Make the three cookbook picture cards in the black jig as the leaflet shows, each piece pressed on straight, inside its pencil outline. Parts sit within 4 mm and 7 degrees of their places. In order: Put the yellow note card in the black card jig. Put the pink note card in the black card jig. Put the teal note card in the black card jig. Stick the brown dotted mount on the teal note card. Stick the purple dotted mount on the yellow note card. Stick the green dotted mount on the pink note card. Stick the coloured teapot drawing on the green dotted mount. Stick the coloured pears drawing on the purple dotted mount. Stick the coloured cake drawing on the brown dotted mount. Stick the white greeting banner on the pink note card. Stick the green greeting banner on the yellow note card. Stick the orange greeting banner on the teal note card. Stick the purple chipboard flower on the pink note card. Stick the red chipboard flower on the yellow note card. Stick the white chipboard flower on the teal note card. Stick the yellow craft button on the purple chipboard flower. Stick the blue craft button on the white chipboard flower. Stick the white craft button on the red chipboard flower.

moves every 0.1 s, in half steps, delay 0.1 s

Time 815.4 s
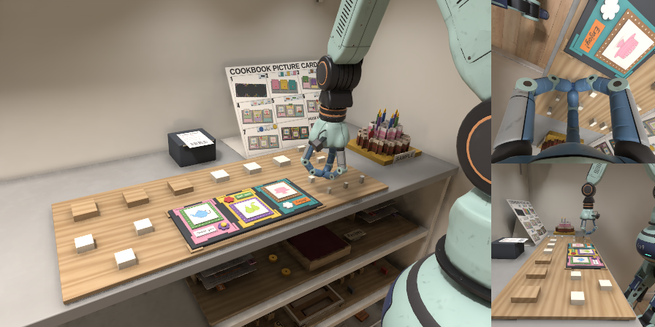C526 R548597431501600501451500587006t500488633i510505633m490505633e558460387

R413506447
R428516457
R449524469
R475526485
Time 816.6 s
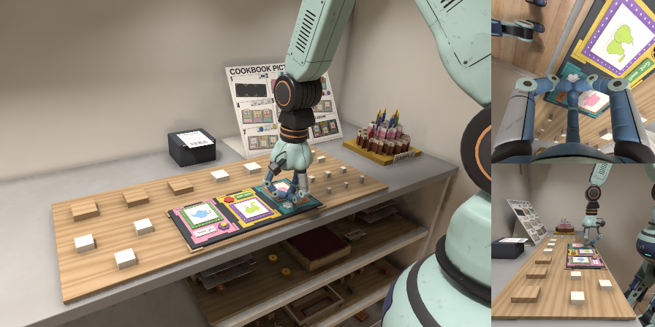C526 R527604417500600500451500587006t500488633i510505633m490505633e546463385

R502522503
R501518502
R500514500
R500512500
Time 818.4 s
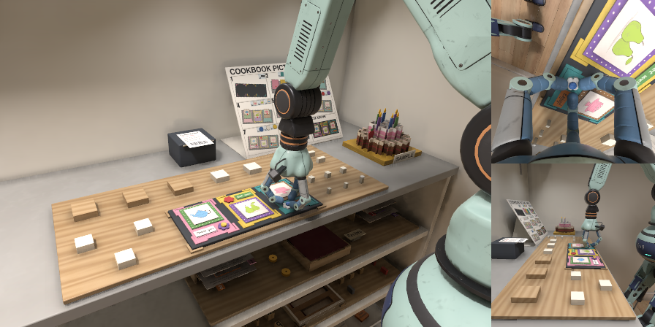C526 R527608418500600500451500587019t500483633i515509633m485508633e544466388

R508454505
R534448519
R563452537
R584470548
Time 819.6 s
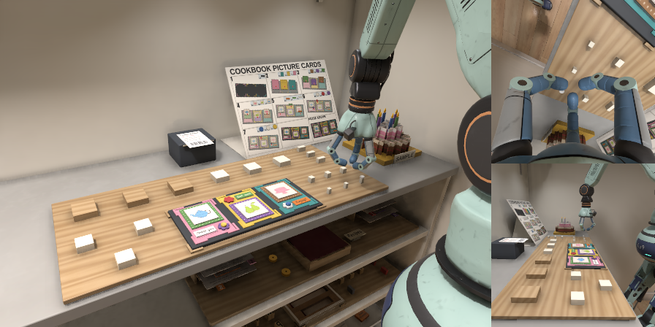C526 R575596447499600500451500587019t500483633i515509633m485508633e572463395

R557526534
R529528518
R508524505
R500516500
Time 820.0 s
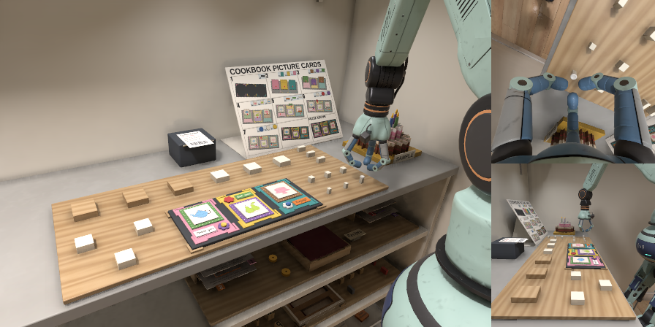C526 R583601451500600500451500587019t500483633i515509633m485508633e576467400

R499510498
hold
hold
hold
R498512501t500499500m500501500
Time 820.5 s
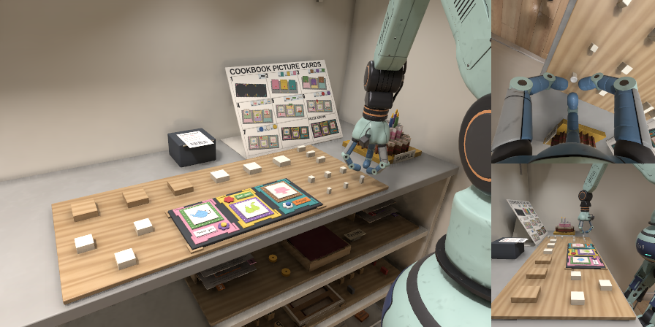C526 R583603451500600500451500587019t500483633i515509633m485508633e576469402

R497524502
R498528501
R500524500
hold
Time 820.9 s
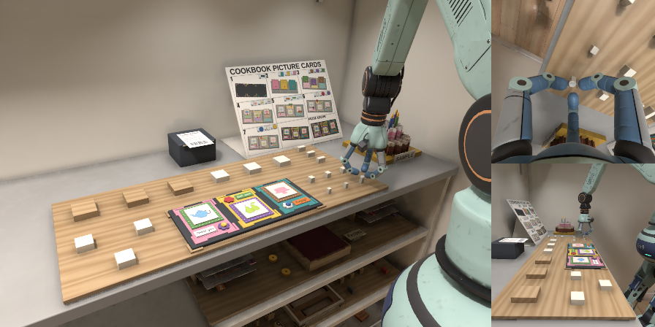C526 R582607452500600500451500587019t500482633i515509633m485509633e575471404

R500504500
hold
hold
Rt500505500i496497500m504497500
hold
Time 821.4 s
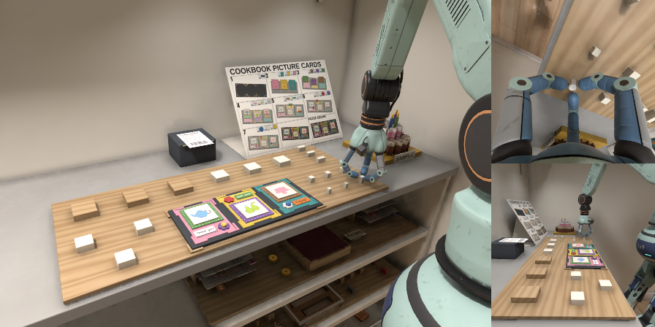C526 R582608452500600500451500587017t500483633i514508633m485509633e575472405

Rt500505500i495497500m505497500
Rt500504500i495497500m505497500
Rt500504500i495497500m505497500
Rt500502500i495497500m501500500
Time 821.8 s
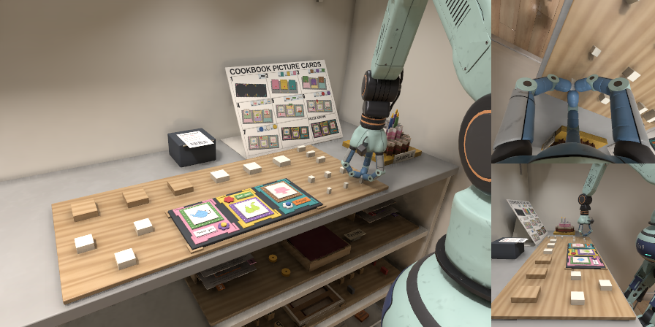C526 R582608452500600500451500587007t500488633i509505633m489506634e575472405

Rt500501499i498499498m503499498
Rt500503497i495497495m506497495
Rt500505496i494497494m508496494
Rt500504497i495497495m506496495
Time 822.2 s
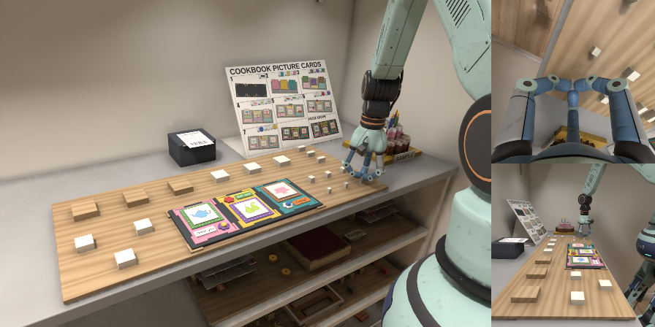C526 R582608452500600500451500587006t500488633i509505633m489506634e575472405

Ri495497496
Rm506496496
R500496500
R500488500
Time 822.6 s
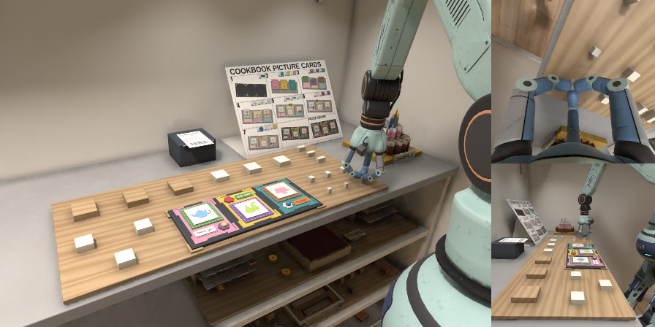C526 R582608451500600500451500587006t500488633i509505633m490506633e575472405

R499474498
R492460498
R463454489
R433460481
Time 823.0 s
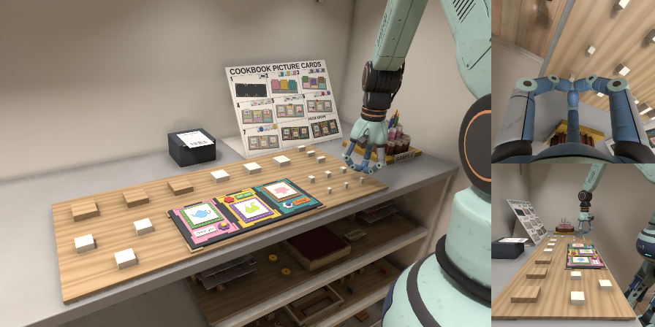C526 R580602451500600500451500587006t500488633i509505633m490506633e575469402

R411476476
R405492472
R399498471
R399500471i494497495
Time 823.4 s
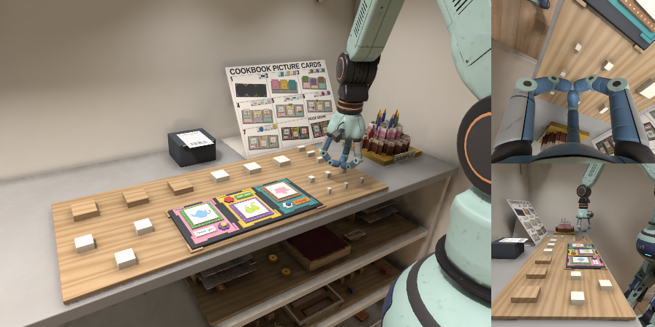C526 R561597445501600500451500587006t500488633i509505633m490506634e566464395

R402500472i494498496
R401500470i493497495m507496495
R401500470t500505497
R399500471
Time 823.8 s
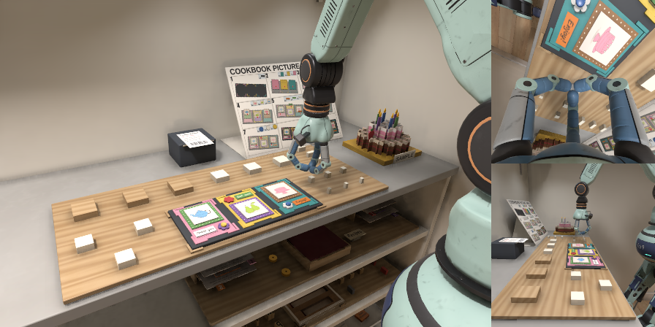C526 R540597438501600500451500587006t500488633i509505633m489506634e556463391

R399500471t500505496m508495494
R402500472t500505497m507496495
R403500473i492497495m508495495
R400500473i493497496m507496495
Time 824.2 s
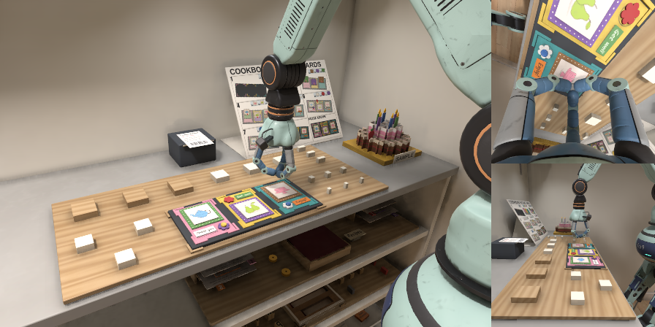C526 R518597431501600500451500587006t500488633i509505633m489506634e546465387

R402502472t500504497i494498496m506496495
R407506471i494497496m507496495
R421516477
R444526484
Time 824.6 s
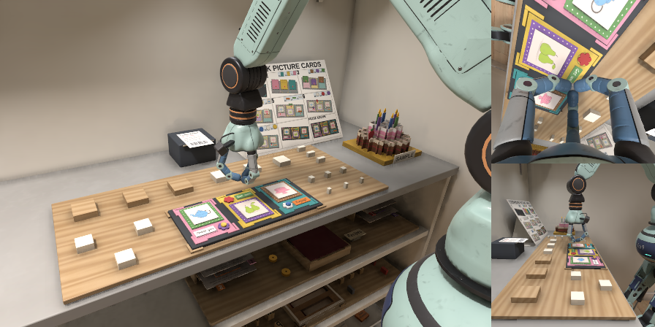C526 R496599424501600500451500587006t500488633i509505633m489506634e534469384

R472526491
R492522498
R500516500
R501510502
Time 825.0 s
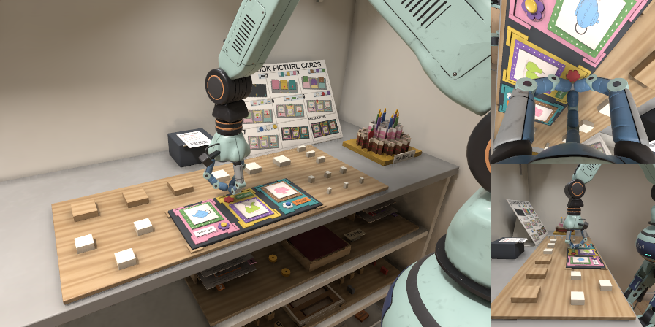C526 R492603423500600500451500587006t500488633i509505633m489506634e531473385

hold
hold
hold
R501510497
R500520496
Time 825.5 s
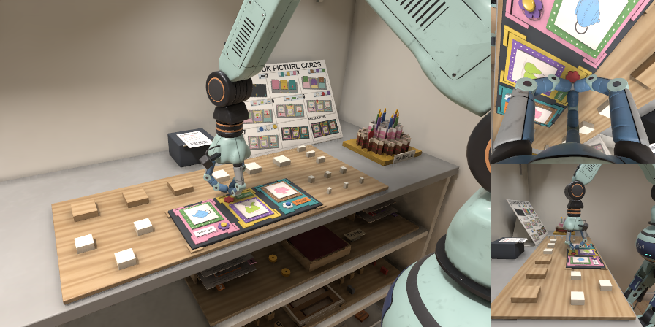C526 R492604423500600500451500587006t500488633i509505633m489506634e531473385

R498522497
R497518499
R500514500
R500512500
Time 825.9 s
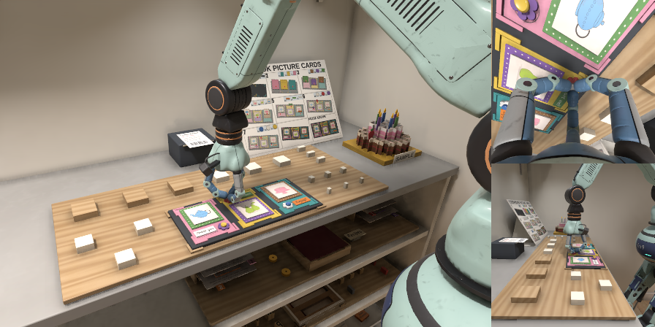C526 R492609423500600500451500587006t500488633i509505633m489506634e529476387

hold
hold
R500502500t500503498i495498497m506497497
R500500500t500501499i498499499m502499499
Rt500499500i501501500m499501500
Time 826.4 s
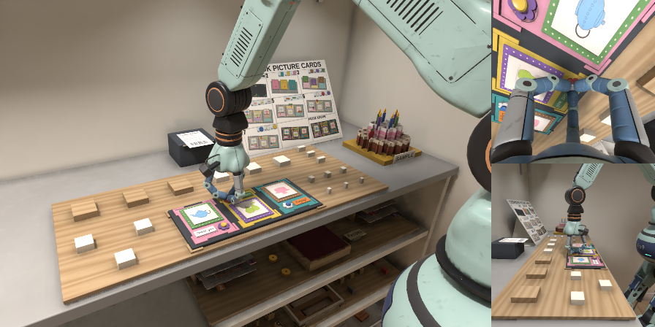C526 R492609423500600500451500587006t500488633i509505633m489506633e529476387

R502500499t500497500i503502500m497502500
Rt500494500i505503500m495503500
R500500500i506503500
Rt500498500
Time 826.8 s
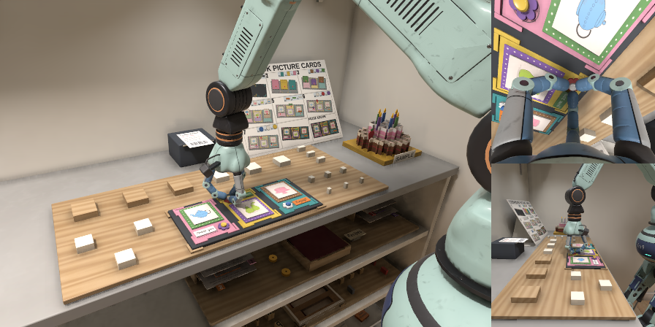C526 R492609423500600500451500587015t500484633i512507633m486508633e529476387

R500498500
R500494500m500500499
R500486500
R500474500
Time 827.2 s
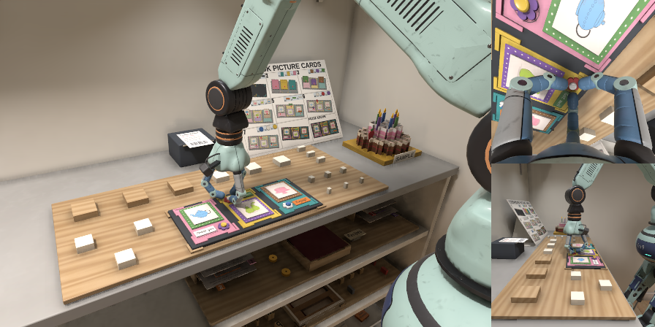C526 R492608423500600500451500587019t500483633i515508633m485508633e529476387

R500466500
R500464500
R500466500
R500478500
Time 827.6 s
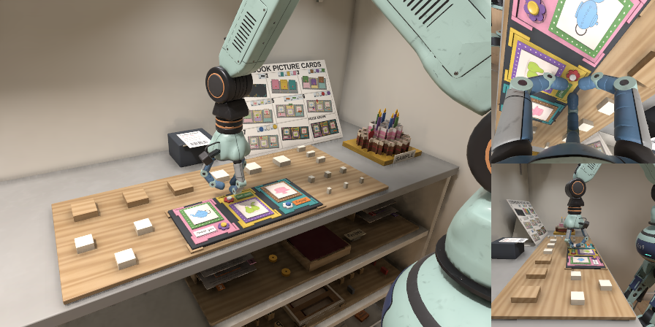C526 R492601423500600500451500587019t500483633i516508633m485508632e531472384

hold
hold
hold
R499480498t500488501i510506500m490506500
R501458495t500483504i520512510m480512511
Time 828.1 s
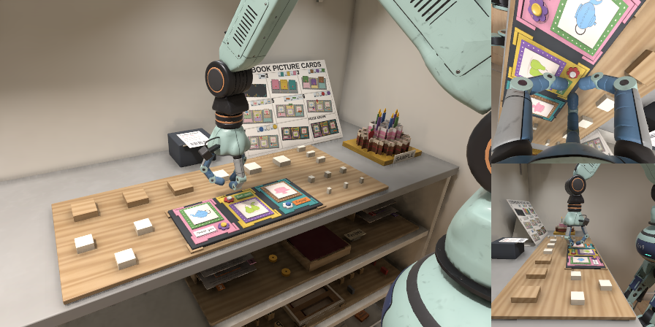C526 R492599423500600500451500587019t500483633i516508633m485508632e532470383

R504442475t500475512i528517514m471517514
R504432451t500468512i530518511m469518511
R506434431t500464508i531518504m468518504
R510444418t500464502i526515501m474515501
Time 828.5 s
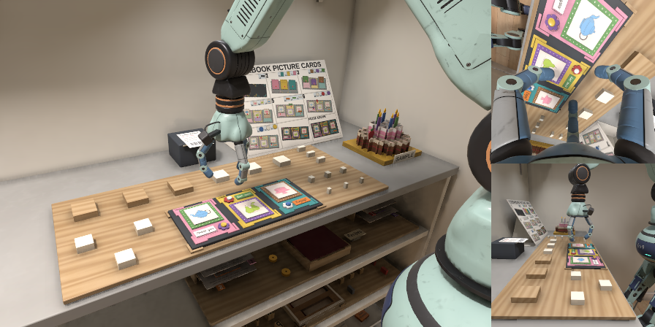C526 R492587417500600500451500587082t500454645i544525646m456525646e537462376

R510450415i517510499m483510499
R509456420
R506464436t500496499
R504476456
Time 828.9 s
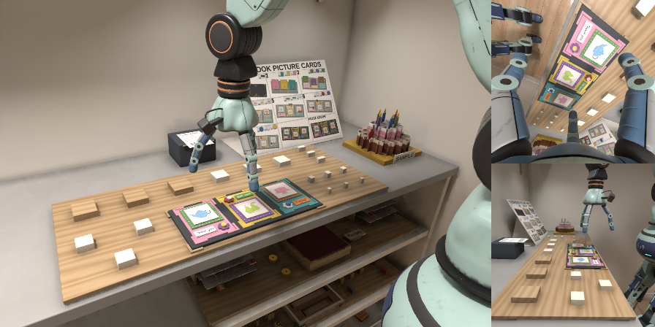C526 R495575398500600501451499587142t500418647i570541647m429541647e547451361

R503488477t500501500
Rt500501500
hold
hold
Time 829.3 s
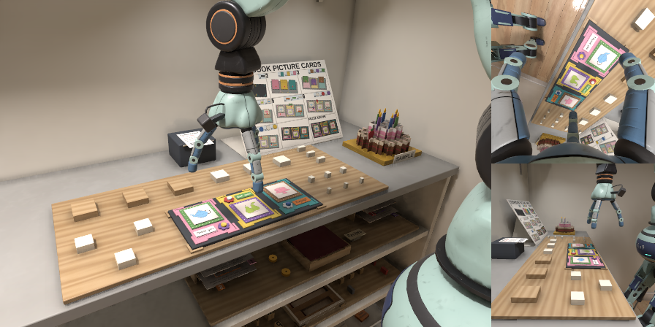C526 R496572393500600500451500587142t500418646i570541647m429541647e549450360

hold
hold
hold
hold
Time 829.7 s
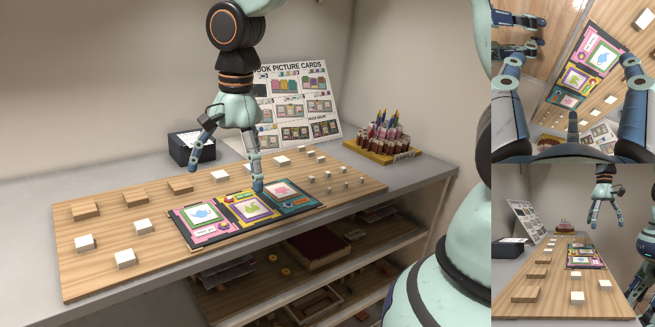C526 R496573394500600500451500587142t500418646i570541647m429541647e549450360

hold
hold
hold
hold
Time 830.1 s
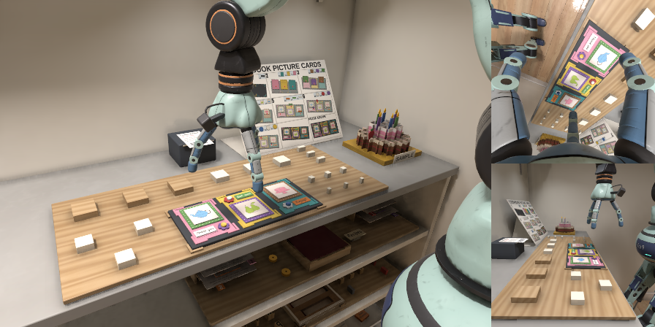C526 R496573394500600500451500587142t500418646i570541647m429541647e549450360

done
